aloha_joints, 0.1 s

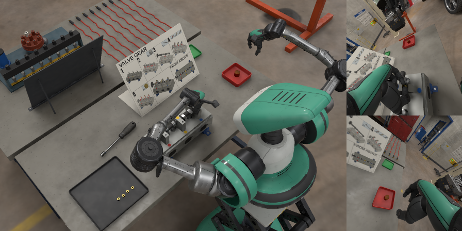R joints 110 87 -75 114 -103 86 -140, 472 -400 251, 0 0 -100, 97 -25 0, 23, tips 15 21 125, 15 73 125, 6 44 74, -10 40 66, -21 39 59. L joints 126 41 -109 119 96 -46 21, 430 -7 154, 0 2 -100, -53 85 1, 1, tips 18 -35 106, 19 -56 108, 7 -45 63, -10 -42 56, -22 -42 51. Torso joints 227. Base. Camera -263 698 1404, 47 -38 -80, -65 -76 -2
[2.199, 0.711, -1.895, 2.077, 1.669, -0.803, 0.366, 0.01, 0.018, -0.035, 0.106, 0.019, -0.056, 0.108, 0.007, -0.045, 0.063, -0.010, -0.042, 0.056, -0.022, -0.042, 0.051, 1.913, 1.514, -1.309, 1.991, -1.798, 1.497, -2.442, 0.24, 0.015, 0.021, 0.125, 0.015, 0.073, 0.125, 0.006, 0.044, 0.074, -0.010, 0.040, 0.066, -0.021, 0.039, 0.059, 0.227, 0.000, 0.000, 0.000]

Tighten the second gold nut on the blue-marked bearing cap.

[1.948, 0.722, -1.665, 1.931, 1.914, -0.939, -0.259, 0.00, 0.018, -0.043, 0.103, 0.021, -0.047, 0.104, 0.007, -0.045, 0.063, -0.010, -0.043, 0.055, -0.022, -0.042, 0.051, 1.912, 1.513, -1.310, 1.990, -1.799, 1.496, -2.442, 0.24, 0.015, 0.021, 0.125, 0.015, 0.073, 0.125, 0.006, 0.044, 0.074, -0.010, 0.040, 0.065, -0.021, 0.039, 0.060, 0.226, 0.000, 0.000, 0.000]
